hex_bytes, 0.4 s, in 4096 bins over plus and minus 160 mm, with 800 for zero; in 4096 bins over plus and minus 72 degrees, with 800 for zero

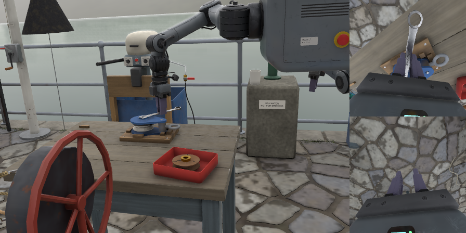R 702 438 1736, 0 98 21, 52 -18 84, 30. L -80 418 1401, -1 100 1, 52 2 -85, 17. Base. Camera 507, -2 30 95, 100 6 0

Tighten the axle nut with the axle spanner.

800800800800800800AD88028167FF800800816FFF800800800
